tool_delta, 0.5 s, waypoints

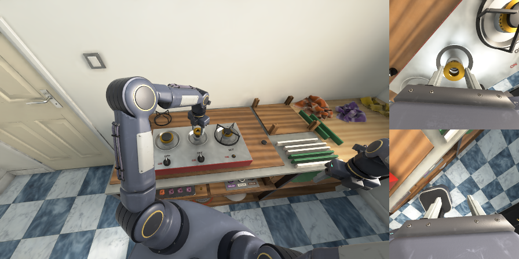R 520 522 177, 0 100 0, 88 0 -48, 64. L 19 558 488, 0 100 0, 75 0 -66, 51. Base. Head 19 48. Camera 1546, 0 75 66, 100 0 0

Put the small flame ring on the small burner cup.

R500500500 L499501521500500501490 B500500500 E499500
